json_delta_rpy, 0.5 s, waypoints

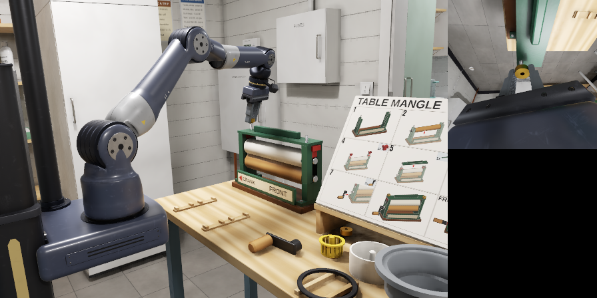R 645 194 248, -8 24 -97, -95 -32 0, 28. Base. Camera -180 -878 430, 53 82 -21, 83 -55 -5

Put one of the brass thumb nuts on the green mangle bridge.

{"arm": {"position": {"x": 0.1, "y": -0.5, "z": -12.8}, "grip": 0.00}, "base": {"forward": 0.0, "left": 0.1, "turn_left": 0.0}}
